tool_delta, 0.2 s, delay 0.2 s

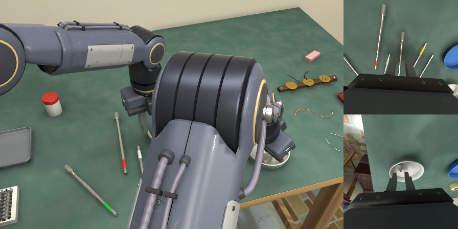R 223 619 503, 38 88 28, -61 0 80, 21. L -62 594 567, 0 100 0, 91 -1 42, 24. Camera 655, -1 70 71, 100 2 0

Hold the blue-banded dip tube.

R482500467 L500500543500500500500
